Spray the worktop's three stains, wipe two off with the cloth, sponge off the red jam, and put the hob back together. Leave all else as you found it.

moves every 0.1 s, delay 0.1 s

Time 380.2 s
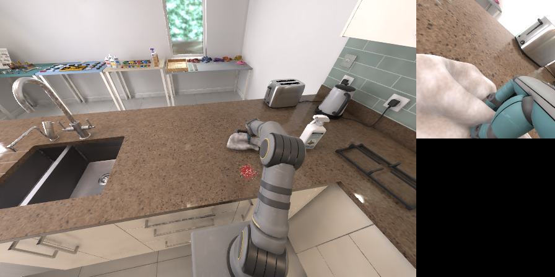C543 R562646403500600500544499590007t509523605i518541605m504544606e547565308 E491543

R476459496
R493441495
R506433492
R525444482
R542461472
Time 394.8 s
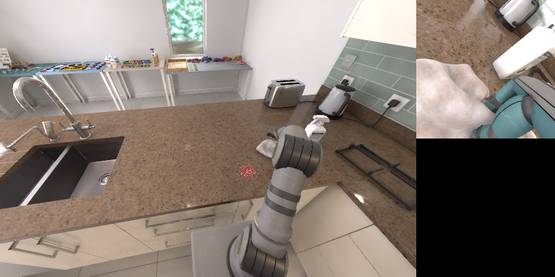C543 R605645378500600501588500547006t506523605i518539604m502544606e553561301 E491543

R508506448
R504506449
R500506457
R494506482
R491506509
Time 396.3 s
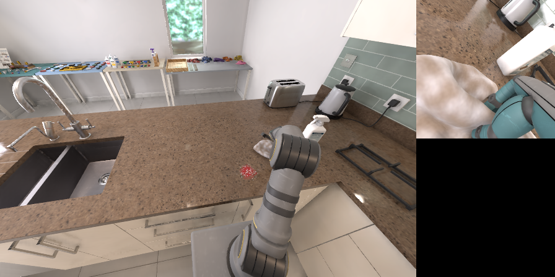C543 R600646375500600501588500547006t506523605i518539604m502544606e549558298 E491543

R508505448
R507505451
R500505463
R493505480
R489505505
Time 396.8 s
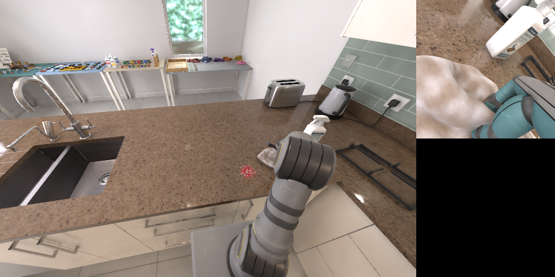C543 R602646360500600501588500547006t506523605i518539604m502544606e547553290 E491543

R489505526
R489505541
R490505550
R490505553
R491500550
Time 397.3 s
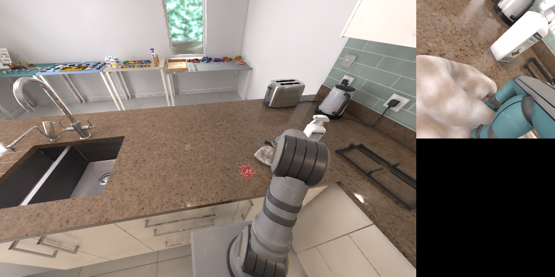C543 R598646367500600500588500547006t506523605i518539604m502544606e547555294 E491543

R493481539
R494460525
R492441513
R485433503
R467444495
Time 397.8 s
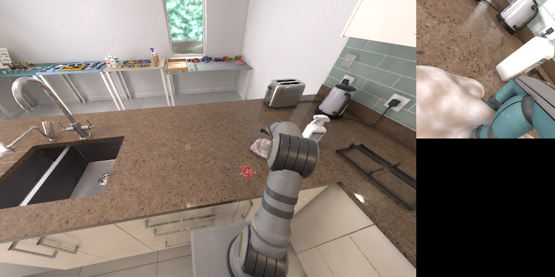C543 R595637380499600500588500547006t506523605i518539604m502544607e548558298 E491543

R449461490
R434479487
R427490485
R425496484
R427499485
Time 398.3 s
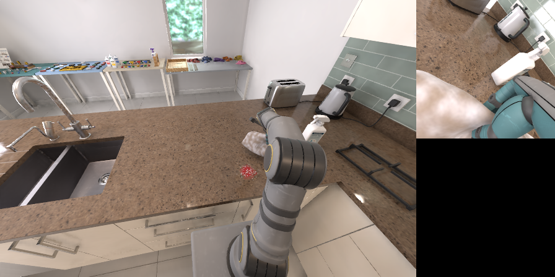C543 R577622377500600501588500547006t506523605i518539604m502544607e541552288 E491543

R434500486
R446500489
R464500492
R481500496
hold
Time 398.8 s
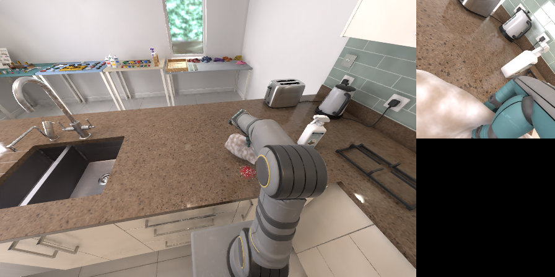C543 R553622372500600501588500547006t506523605i518539604m502544607e535550283 E491543

hold
hold
hold
hold
hold
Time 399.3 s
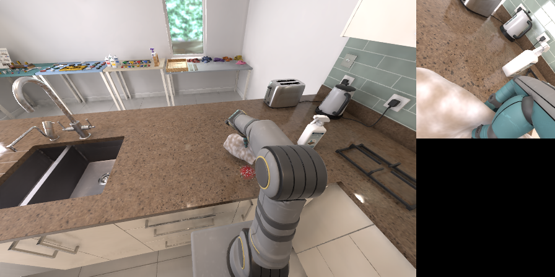C543 R551622371500600500588500547006t506523605i518539604m502544607e535549282 E491543

hold
hold
hold
hold
hold
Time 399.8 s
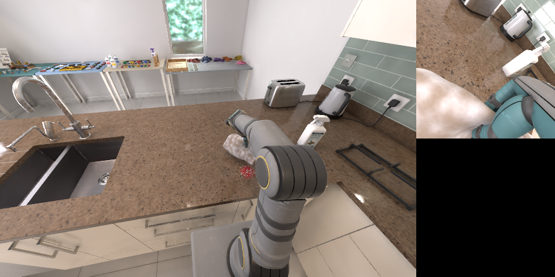C543 R551622371499600500588500547006t506523605i518539604m502544607e535549282 E491543

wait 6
R483500497500494500500
R466500493500488500500
R446500489500481500500
R434499487500477500500
R427499486500474500500
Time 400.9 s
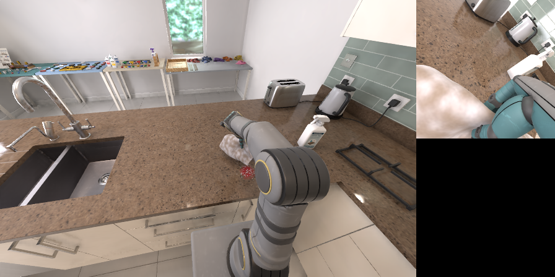C543 R541622369500600500582500557006t507523605i518539604m502544607e534548278 E491543

R425500485500473500500
R424500484500472500500
R424500484500472500500
R424500484499473500500
R424500484499473500500
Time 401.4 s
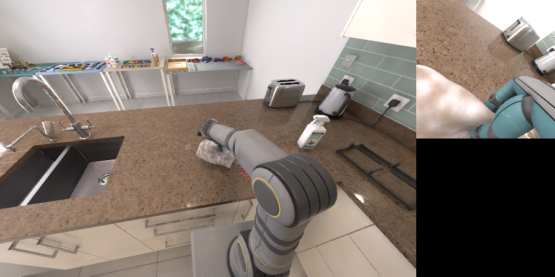C543 R515622364500600501560499580007t507523605i518539605m502544607e532548274 E491543

R424500484499473501500
R423500484500472501500
R423500484500472501500
R423500484500472501500
R424500485500472501500e489505519
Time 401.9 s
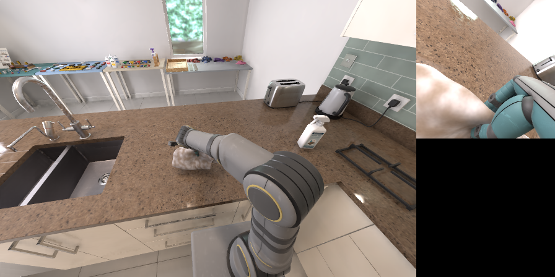C543 R486622358500600500528500596007t508523605i518539605m502544607e529548275 E491543

R424500485500473501500
R424500485500473501500
R424499484500473501500
R424499484500472501500
R424499484500472500500
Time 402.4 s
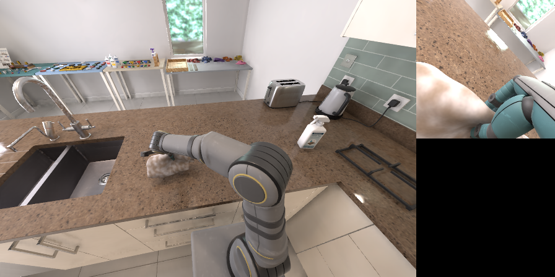C543 R454623351500600500488500599007t508523605i518539605m502544607e521552285 E491543

R424500484500472501500
R426500485500473501500
R433500486500475501500
R444500489500479501500
R462500492500486501500
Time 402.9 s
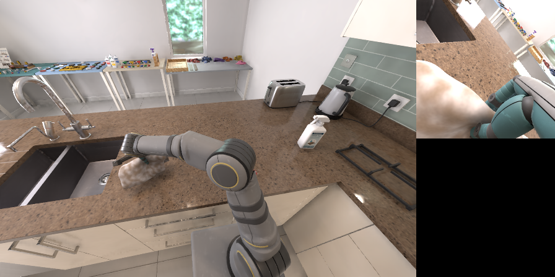C543 R428623345500600500457501590007t509523605i518539605m502544607e513559293 E491543

hold
hold
hold
hold
hold
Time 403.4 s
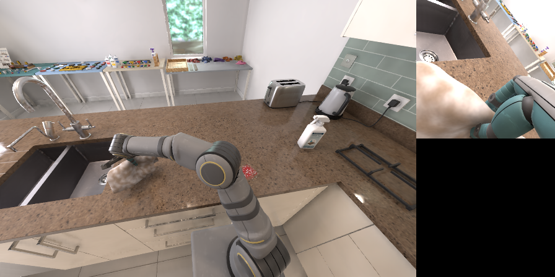C543 R418623343500600500447500585007t509523605i518539605m502544607e508563296 E491543

hold
R501499501
hold
R501505501
R501515500500499500500
R501526500
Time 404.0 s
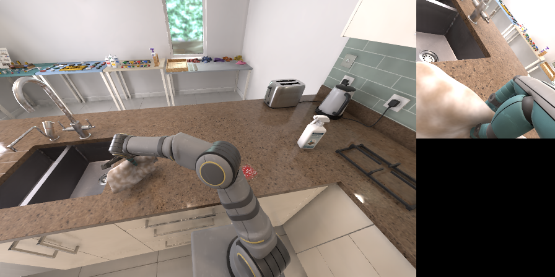C543 R418623343500600500447500585007t509523605i518539605m502544607e508563296 E491543

R501533500
R501536500e495508507
R501538500
R501538500
R501536500
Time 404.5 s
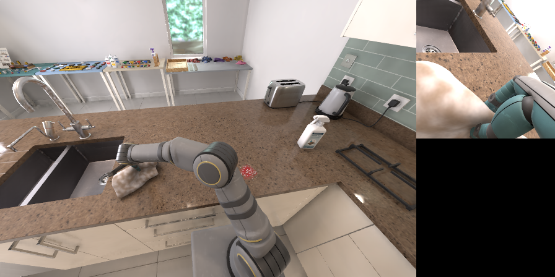C543 R418635343500600500446500584007t509523605i518539605m502544607e506565298 E491543

R501529500
hold
hold
hold
hold
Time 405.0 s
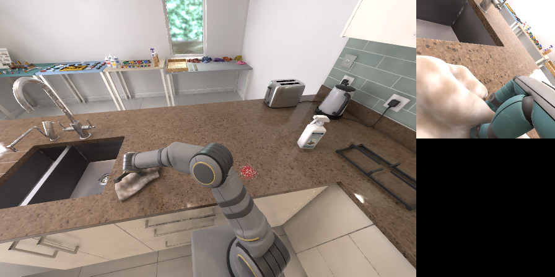C543 R418644343499600500446500584007t509523605i518540605m502544607e503568299 E491543

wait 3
Rt507535486i497483491m502489494
Rt504510499i500508502m501511501
Rt504478501i501533504m500532502
Rt504468499i500543500m501542499
Rt504463495i498541496m502537496
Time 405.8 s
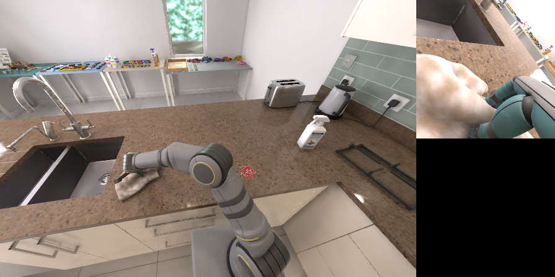C543 R418645343500600500446500584034t511515607i519559609m502563609e503568299 E491543

Rt502478495i497533490m502528493
Rt500492498i499512496m501509497
Rt499500500i501500500m499499500
Rt500502501i501494503m499495502
hold
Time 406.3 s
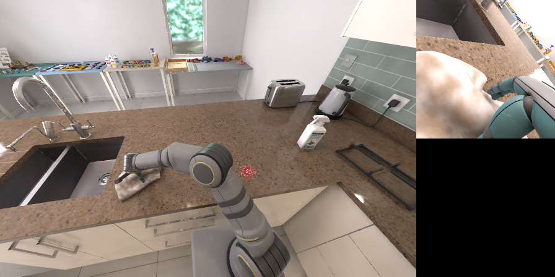C543 R418645343500600500446500584081t513488603i518591603m503592605e504568299 E491543

R501493500
R501482500m500499500
R501471501
R501464501
R501462501
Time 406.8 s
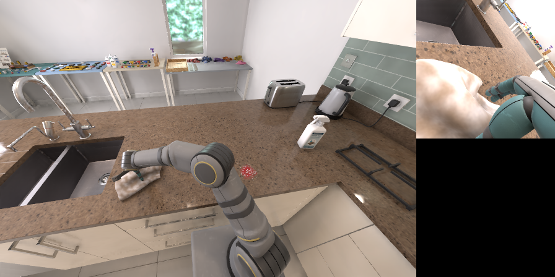C543 R418640343500600500446500584081t513489603i518589604m503590605e504567299 E491543

R502462500
R501468500
R501479500
R501489500
hold
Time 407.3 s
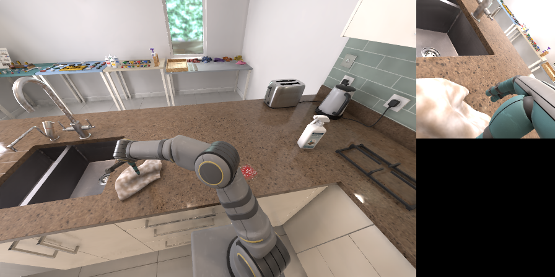C543 R418628343500600500446500584081t513489603i518589604m503590605e507564297 E491543

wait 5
R502499501
hold
hold
hold
B499500500
B491500500
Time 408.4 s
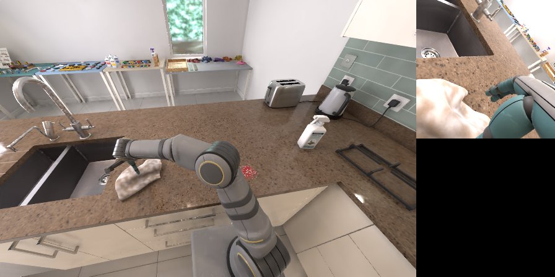C543 R418628343500600500446500584081t513489603i518589604m503590605e507563297 E491543

B476500500
B460500500
B449501500
B445501500
B448500500
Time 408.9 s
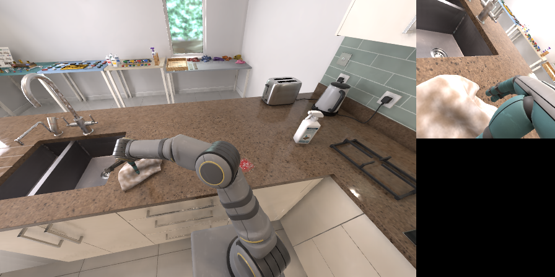C543 R418627343500600499446500584081t513489603i518589604m503590605e507563296 E491543

B457500500
B471500500
B487500499
B495497491
B493493478
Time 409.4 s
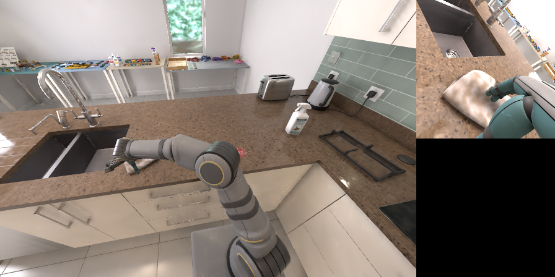C543 R418627344500600500446500584081t513489603i518589604m503590605e507564298 E491543

B486489463
B479485449
B473482438
B470479430
B468478425
